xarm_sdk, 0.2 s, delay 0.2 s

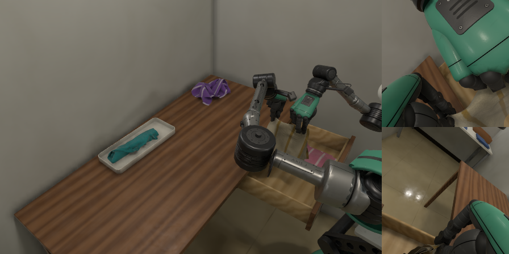R 394 -35 988, -1 3 -100, -11 99 3, 0, tips 12 37 125, 22 46 124, 8 50 126, -10 43 56, -22 42 51. L 512 -22 990, 1 5 -100, -11 99 5, 0, tips 13 -37 125, 22 -49 125, 5 -50 126, -10 -43 56, -22 -42 51. Base. Camera -35 810 1708, 62 -47 -62, -63 -78 -4
right.set_servo_cartesian([394.5, -35.5, 987.9, 178.4, -0.2, -173.8])
right.set_gripper_position(0)
right.move_thumb(11.9, 36.6, 124.9)
right.move_index(22.3, 45.8, 124.0)
right.move_middle(7.8, 50.5, 125.7)
right.move_ring(-10.1, 42.6, 55.9)
right.move_little(-21.9, 41.8, 50.9)
left.set_servo_cartesian([511.9, -22.0, 990.2, 177.0, 0.7, -173.8])
left.set_gripper_position(0)
left.move_thumb(13.1, -37.4, 124.6)
left.move_index(22.3, -48.7, 125.2)
left.move_middle(5.4, -49.6, 126.1)
left.move_ring(-10.4, -42.7, 55.9)
left.move_little(-21.9, -41.8, 50.9)
base.move(0.0, 0.0, 0.0)

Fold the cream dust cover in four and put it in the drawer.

right.set_servo_cartesian([345.0, -47.6, 977.5, 176.6, -0.4, -169.1])
right.move_thumb(18.9, 68.1, 110.1)
right.move_index(18.9, 34.0, 118.5)
right.move_middle(4.3, 36.1, 117.3)
right.move_ring(-10.6, 42.1, 56.5)
right.move_little(-21.3, 40.9, 51.5)
left.set_servo_cartesian([461.9, -25.5, 978.6, 174.9, 0.5, -169.1])
left.move_thumb(18.3, -68.2, 110.4)
left.move_index(19.4, -34.1, 119.0)
left.move_middle(4.8, -34.6, 117.2)
left.move_ring(-10.6, -42.9, 55.5)
left.move_little(-21.3, -41.5, 51.1)
